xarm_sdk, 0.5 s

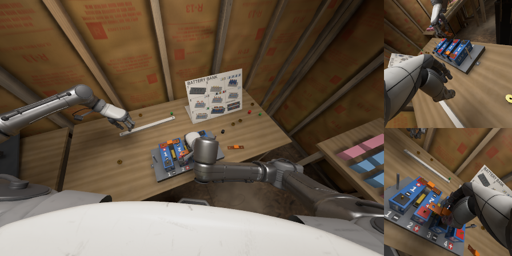R 403 41 175, 0 -1 -100, 90 43 0, 17, tips 16 34 134, 25 67 135, 7 67 136, -11 46 60. L 485 402 193, 0 0 -100, -3 100 0, 28, tips 15 -28 135, 26 -73 135, 6 -72 135, -11 -43 71. Base. Head 5 55. Camera 127 11 761, 57 5 -82, 9 -100 0
right.set_servo_cartesian([402.6, 41.2, 174.6, 179.9, 0.4, 115.4])
right.set_gripper_position(138)
right.move_thumb(15.9, 34.2, 133.9)
right.move_index(25.4, 67.3, 135.2)
right.move_middle(6.7, 67.1, 135.5)
right.move_ring(-10.9, 46.5, 59.9)
left.set_servo_cartesian([485.0, 401.9, 192.8, -179.9, -0.2, -178.3])
left.set_gripper_position(232)
left.move_thumb(14.8, -28.2, 134.7)
left.move_index(25.5, -73.1, 135.3)
left.move_middle(6.4, -72.3, 134.8)
left.move_ring(-10.7, -43.4, 71.2)
base.move(0.0, 0.0, 0.0)
head.move(5.3, 55.1)

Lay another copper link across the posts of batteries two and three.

right.set_servo_cartesian([398.1, 48.4, 147.4, 179.9, -0.1, 115.9])
right.set_gripper_position(19)
right.move_thumb(15.9, 53.1, 127.8)
right.move_index(24.6, 57.6, 132.3)
right.move_middle(6.3, 58.0, 132.0)
right.move_ring(-10.8, 45.6, 60.5)
left.set_servo_cartesian([485.0, 400.9, 193.2, -179.9, -0.1, -178.3])
left.set_gripper_position(236)
left.move_thumb(15.0, -28.2, 134.2)
left.move_middle(6.3, -72.3, 134.8)
left.move_ring(-10.7, -43.4, 70.8)
base.move(0.0, 0.1, 0.0)
head.move(5.4, 55.1)
